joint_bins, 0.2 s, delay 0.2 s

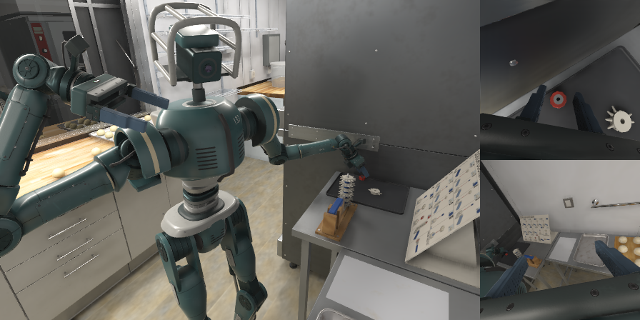R joints 43 78 42 134 -52 87 31, 230 -243 553, 67 64 -37, 67 -74 -8, 110. L joints -22 37 57 83 -147 64 10, 222 766 45, 32 50 -81, 85 -53 1, 45. Torso joints 488. Base. Camera 721 -463 677, -68 60 -41, 68 73 -5

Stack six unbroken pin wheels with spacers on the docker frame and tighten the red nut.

128 128 128 128 128 128 128 255 128 127 127 126 128 125 127 104 128 128 128 128
